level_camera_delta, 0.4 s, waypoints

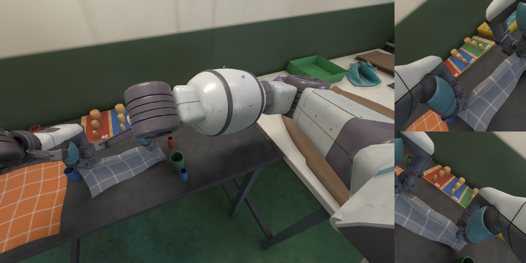R -151 422 316, -1 100 0, -46 -1 89, 0, tips 18 52 153, 27 66 155, 5 65 155. L -317 425 264, 1 100 1, 13 0 -99, 0, tips 24 -45 153, 29 -63 155, 7 -54 151. Head -32 49. Camera 530, 0 75 66, 100 0 0

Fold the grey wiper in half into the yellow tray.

R509444510502499501501t507531487i502479491m502489495 L509444509502499501500t501471488i499522490m501504497
